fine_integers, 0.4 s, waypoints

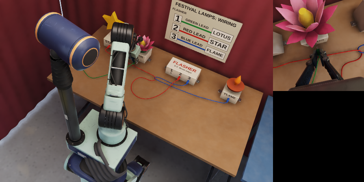R 585 182 45, 39 0 -92, 0 -100 0, 11. Base. Camera -525 -355 1273, 57 26 -78, 49 -87 7
58459,18176,4506,-30765,84,-6233,1144,0,0,0

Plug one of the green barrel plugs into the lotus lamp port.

59383,18217,4470,-30814,-47,-6252,0,24,-34,1
